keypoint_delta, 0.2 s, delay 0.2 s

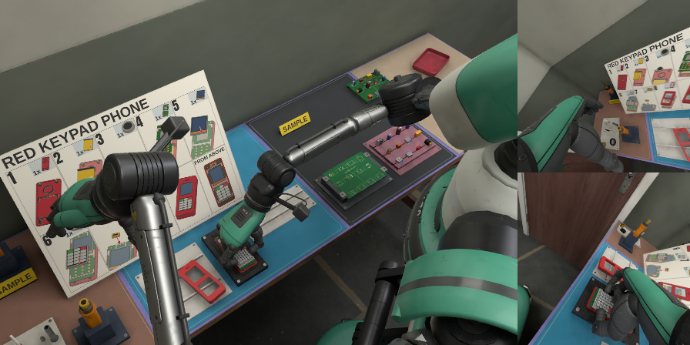R -19 938 562, 4 100 -7, -80 -1 -60, 18, tips 17 24 107, 17 69 108, 6 45 64, -10 42 57, -22 41 52. L -209 607 407, 0 100 1, 91 0 -41, 96, tips 15 12 123, 21 -106 124, 4 -106 125, -13 -107 122, -28 -104 102. Base. Camera 956, 1 76 65, 100 -2 0

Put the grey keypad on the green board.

R499492502506500502498500496t500498500i500502500m500500500r500500500l500500500 L500500500 B500500500
